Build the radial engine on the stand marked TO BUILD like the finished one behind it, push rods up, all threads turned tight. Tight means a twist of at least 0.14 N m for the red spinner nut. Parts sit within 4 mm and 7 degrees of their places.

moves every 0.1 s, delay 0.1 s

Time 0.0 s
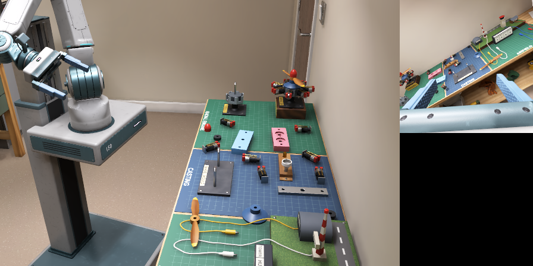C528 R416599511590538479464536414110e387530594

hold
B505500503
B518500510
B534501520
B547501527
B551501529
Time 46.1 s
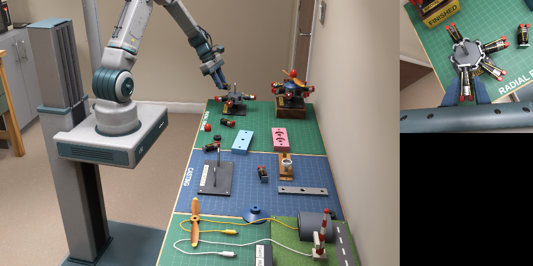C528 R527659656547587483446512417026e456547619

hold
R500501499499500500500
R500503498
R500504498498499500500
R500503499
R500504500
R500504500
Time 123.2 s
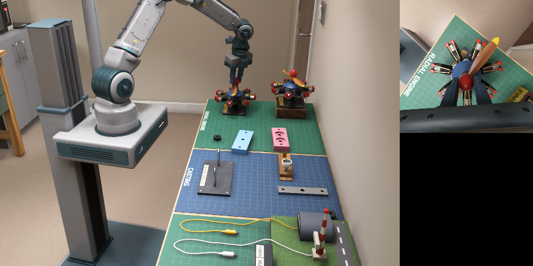C528 R539651647491599514582499557027e471550613

R500507499
R500508499
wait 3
R501509499
hold
R501510500
hold
R500509500
R499509500
hold
R499509499
R499509498
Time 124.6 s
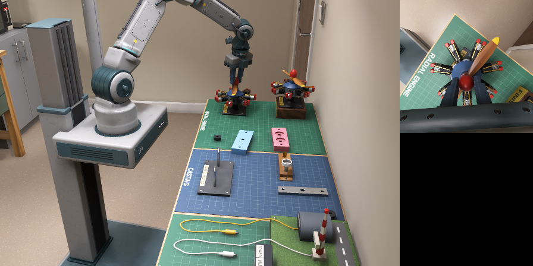C528 R539651647491599514582499557027e471550613

R500509498
hold
R501509498
hold
R501510499
R500511499
R500512499
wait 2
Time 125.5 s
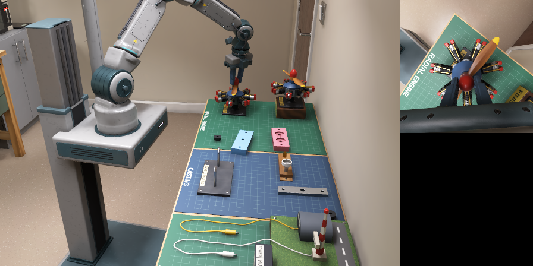C528 R539651647491599515582499557028e472550613

hold
R501501500500500500500
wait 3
R500500500
hold
hold
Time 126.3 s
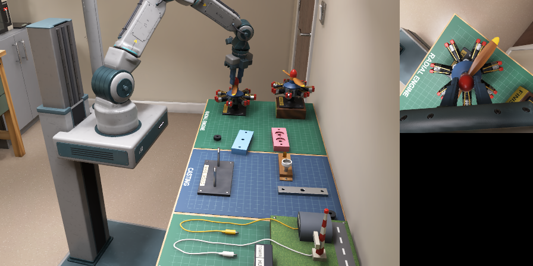C528 R539651647491599514582499557027e471550613

hold
R500500500500500500516
hold
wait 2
R500501499
R500504499497500499500
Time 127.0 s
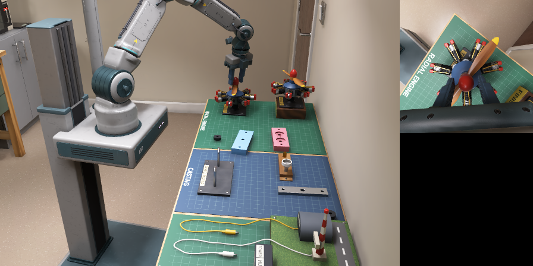C528 R539651647491599514582499557043e471550613

R500505499494500497500
R500501501492500495500
R500496500491500495500
R500494500493500496500
R500496500495500497500
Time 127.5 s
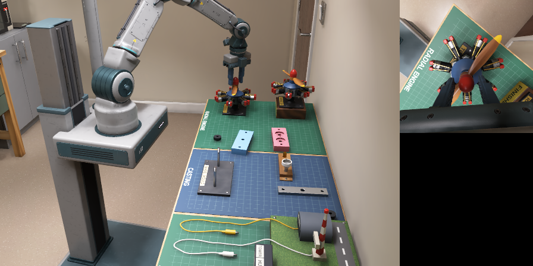C528 R539652647497600503582501557043e468551617

R500498499497500498500
hold
R500500500
hold
R500500500500500500495
R500502500
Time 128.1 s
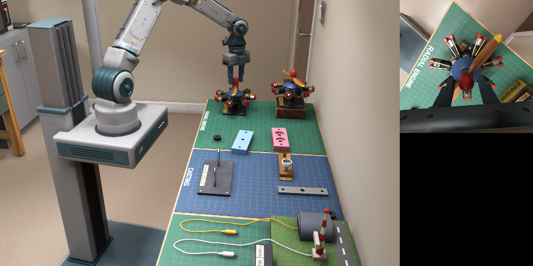C528 R539651647500600499582501557043e466551619

R500504500501500499462
hold
hold
hold
R500503500
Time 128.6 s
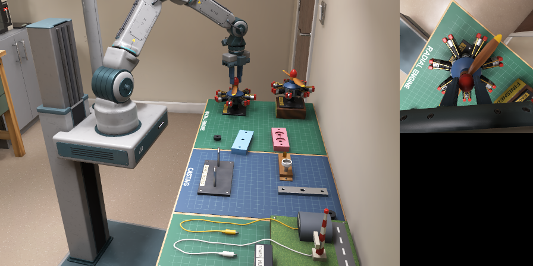C528 R539651647501600500582499557027e466551619

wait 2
R500503500500519500500
R500503500500539501500
R500503500500548501500
R501503500500549500500
R501503500500549500500
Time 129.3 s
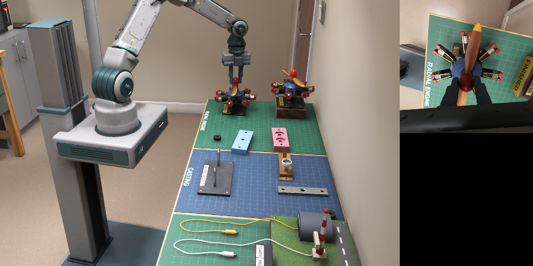C528 R539651647500600500599500517027e464553622

R501503500500549500500e491511517
R501504500499549500500
R501504499499550500500
R501504499500550500500
R501504499500548500500
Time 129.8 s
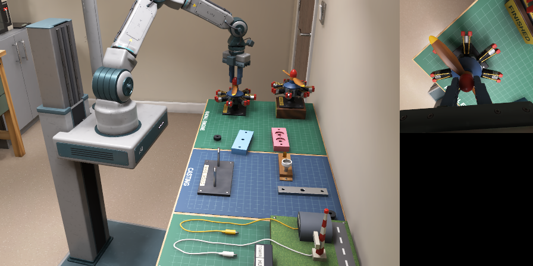C528 R539651647500600500570500429027e460557629

R501504499499540500500
R501504499499532500500e494513515
R501505498499527500500e490526527
R502505498499523500500e485542538
R502504498499514500500e489535529
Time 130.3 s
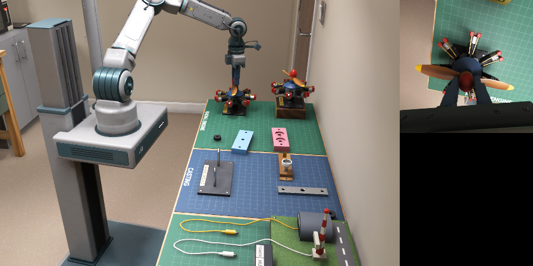C528 R538651648500600500516500401027e456564637

Re495518513
hold
hold
R501500500500500500500
hold
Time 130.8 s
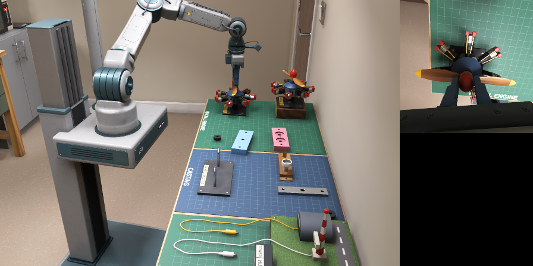C528 R538651648500600500508500400027e453572644

hold
hold
R500500500
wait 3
R500500500500500500510
hold
hold
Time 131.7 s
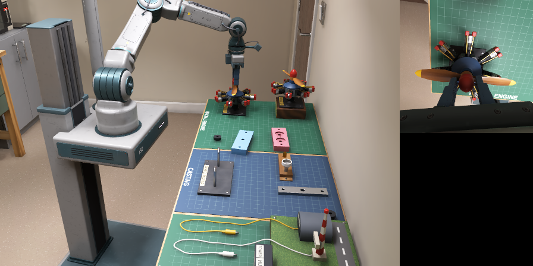C528 R538651648500600500508500400037e453572644

R500500499
R500500499500499500500
R501501499500482499500
R501503499500460499500
R501503499500446500500e506487489
R501501499500443500500
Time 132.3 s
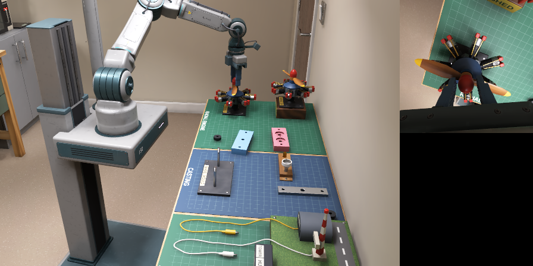C528 R539652647500600500544500410037e454570642

R500500500500443500500
R499499500500443500500
R500499500500443500500e506487486
R500499500500443500500
R499500500500443500500
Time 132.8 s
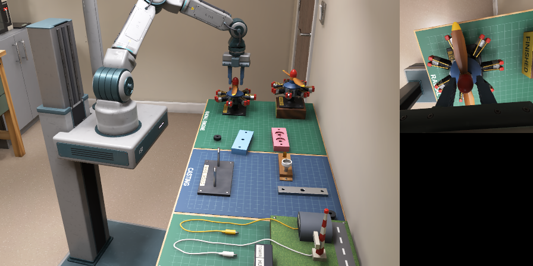C528 R539652647500600499600500491037e457562635

R500500500501443500500e508488485
R500500500501443500500
R500499500500443500500
R500499500500443500500
R500499500500443500500
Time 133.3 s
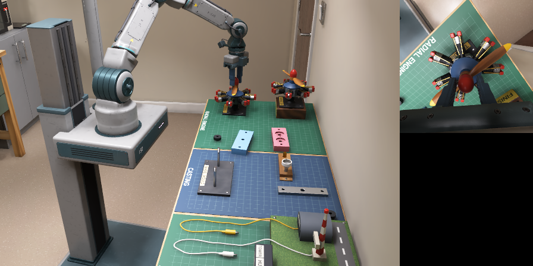C528 R539652647500600500559500581037e462556627

R500500500500443500500e507493486
R499500500500443500500
R499499501500443500500
R500499500500443500500
R500500500500443500500e508495487
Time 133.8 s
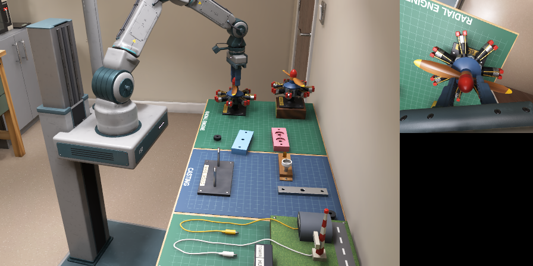C528 R539652647500600500461500592037e466552619

R500500500500443500500
R500500500500443500500
R500499500500443500500
R500499500500443500500e507497487
R499499500500443500500
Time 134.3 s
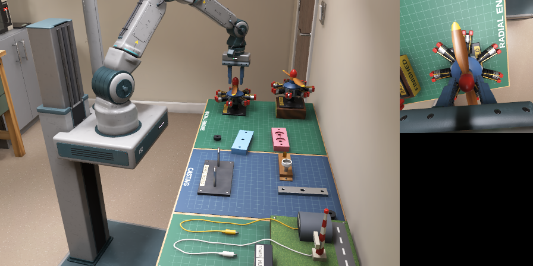C528 R539652647500600500401500514037e471549611

R499500500500443500500
R500500500501443500500
R500500500501443500500e508499488
R500499500500443499500
R500499500500443499500
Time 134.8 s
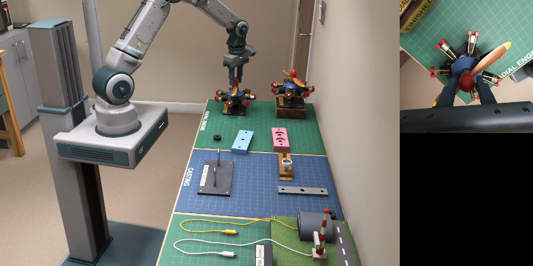C528 R539652647500600500437500422037e476548604

R500499500500443500500
R500500500500443500500
R500500500500444500500e508501489
R500500500500461500500
R500500500500483500500
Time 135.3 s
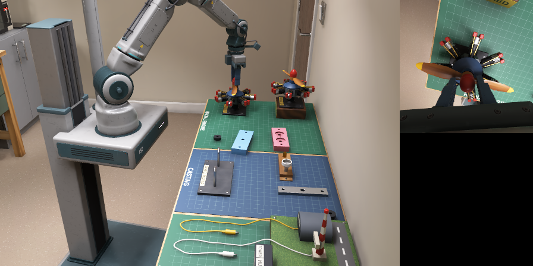C528 R539652647500600500524500403037e481549598

hold
R499500500500500500463
hold
hold
hold
hold
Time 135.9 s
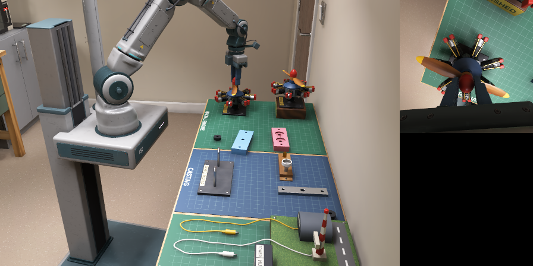C528 R539652647500600499538499408027e481549597

hold
R499500501501523500500
R499500501501546500500
R499500501500557500500
R499500501500558500500
R499500502501558500500e490500515
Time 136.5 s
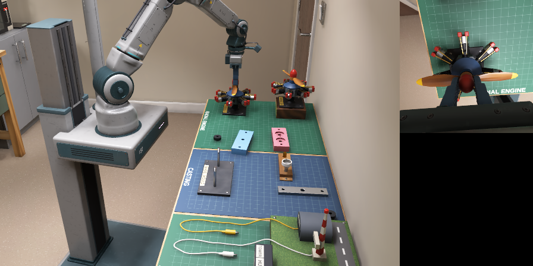C528 R539652647501600499478499402027e479548600

R499500502501558500500
R499501502501558500500
R500501502501558500500
R500501502501558500500e490502516
R500501502501558500500
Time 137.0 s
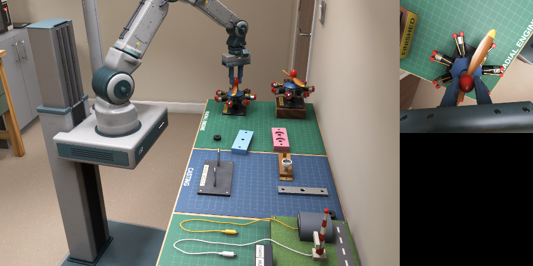C528 R539652647500600499405500469027e474549606

R500501502500558500500
R500501502500558500500
R500501502500558500500
R501501502501558500500e490505516
R501502501500558500500
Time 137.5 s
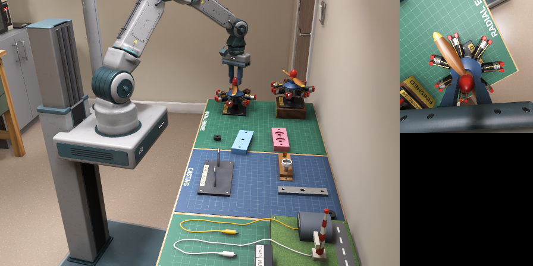C528 R539652647500600499418501557027e469550613

R501502501500558500500
R501502501500559500500
R501502501500559500500e490508517
R501502500500558500500
R501502500500558500500
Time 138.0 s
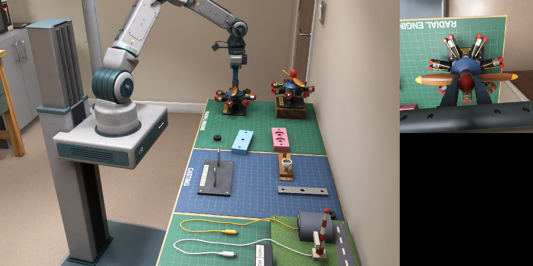C528 R538652647500600500518500598027e464553621

R501502500500558500500
R501502500500558500500e491512519
R501502499500558500500
R501502499499556500500
R501502499499543500500
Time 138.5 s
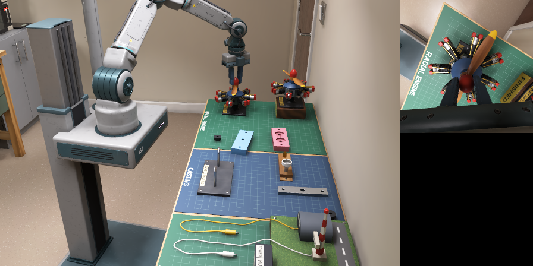C528 R538652648500600500593500536027e460558630

R501502499500529500500
R501502499500522500500
R501502499500520500500
R501502498500519500500e498508508
R501502498500522500500
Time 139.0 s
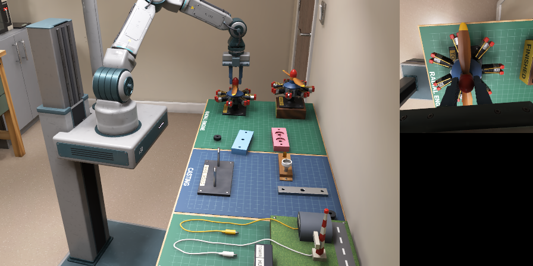C528 R539652648501600500599499488027e457561634

R501503498499535500500
R501503498500549501500
R501503498500556501500
R501503498499558500500e494519516
R501503498499559500500
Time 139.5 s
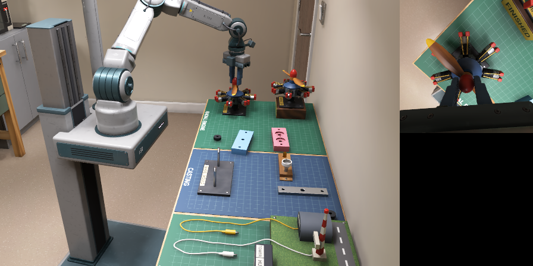C528 R539652648500600500565500424027e455566639

R501503498499555500500
R501503498499535500500
R501502498499514500500
hold
hold
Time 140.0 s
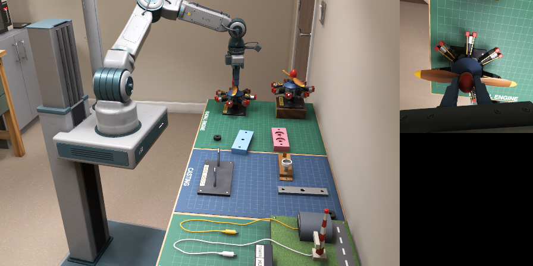C528 R539652648501600500508500400027e453572643

R500500500500500500500
hold
hold
hold
R501500499500500500510
R501500499500500500509
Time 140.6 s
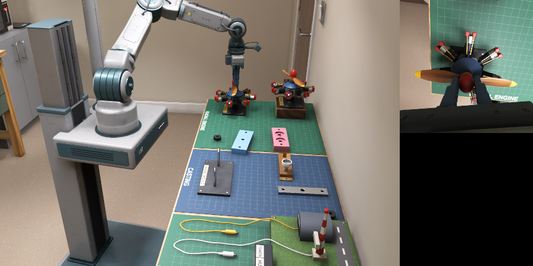C528 R539652648501600500508500400027e453572643

R500500500
hold
R499500500500499500500
R500501499499482500500
R501502499499460500500
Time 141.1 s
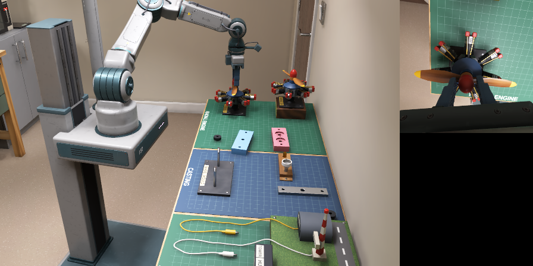C528 R539652648501600500511500401036e453572643

R501501499500447500500
R500500499501443500500e506485487
R499499499500443500500
R500500500500443500500
R500500500500443500500
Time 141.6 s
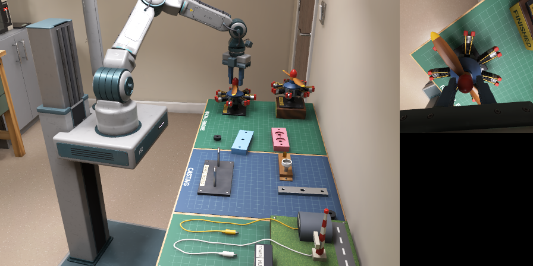C528 R539652647500600499588499452036e456565638

R500499500500443500500e507487485
R499499501500443500500
R500500500500443500500
R500500499501443500500e508489485
R500499500501442500500
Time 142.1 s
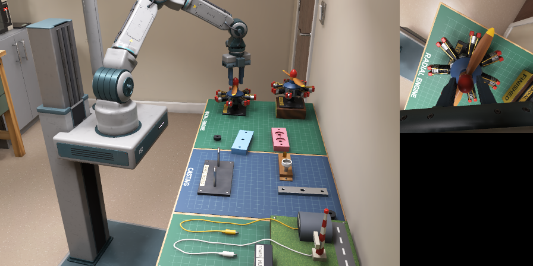C528 R539652647500600499586500550036e460558629

R500499501500442500500
R500500500500443500500
R500500500500443500500
R499499500500443500500e507494486
R500499500500443500500
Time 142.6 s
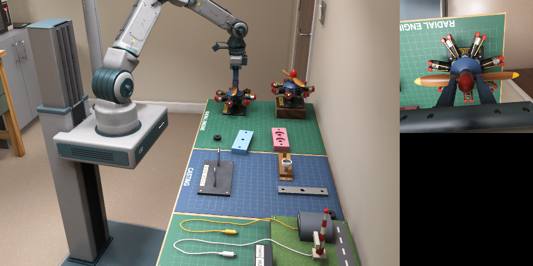C528 R539652647500600500501500600036e465553621

R499500500500443500500
R500499500500443500500
R500499500500443500500
R500500500500443500500e508496488
R500500500500443500500
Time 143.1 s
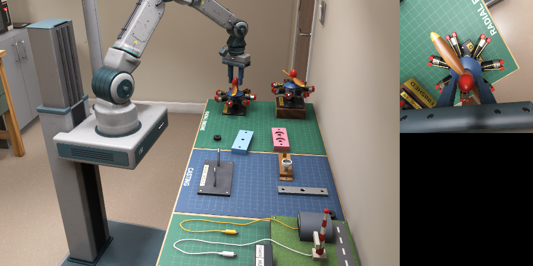C528 R539652647500600500420500560036e470550613

R499500500500443500500
R500499500501443500500
R500500500500443500500e507498488
R500500500500443499500
R499500501500443499500
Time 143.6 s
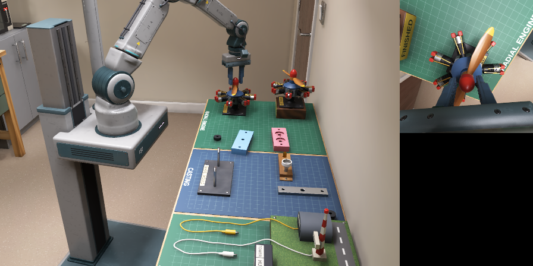C528 R539652647500600499412500453036e475549606

R500499499500443500500
R500499499500443500500e508500488
R500500500500443500500
R500500501500443500500
R500499500500445500500
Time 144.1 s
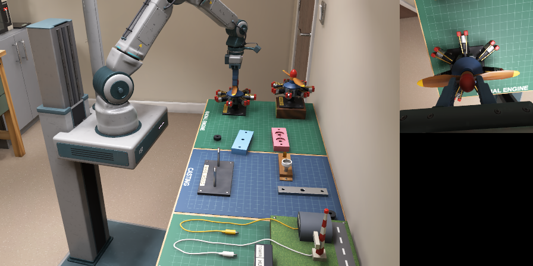C528 R539652647500600499495499400036e479549600

R500499500500462500500
R500500500500483500500
hold
R500500500500500500464
hold
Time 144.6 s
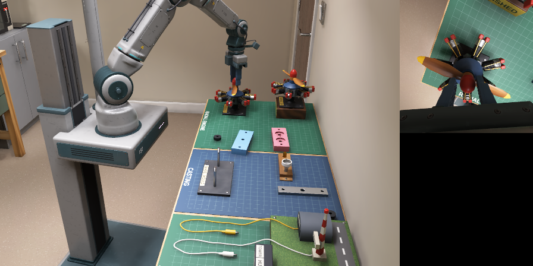C528 R539652647500600499539499408036e482549596

hold
R499500501
hold
hold
R499500501501523500500
R499500501501546500500e491498512
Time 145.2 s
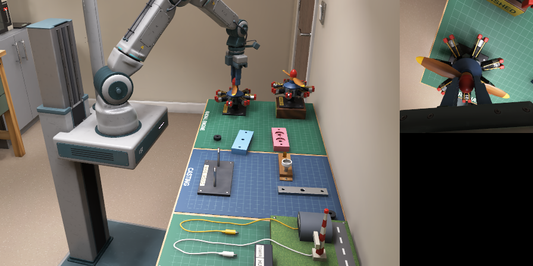C528 R539652647501600499536499407027e482549596

R499500501501557500500
R499501501501558501500
R499501502501558501500
R499501502501558500500e489500515
R499501502500558500500
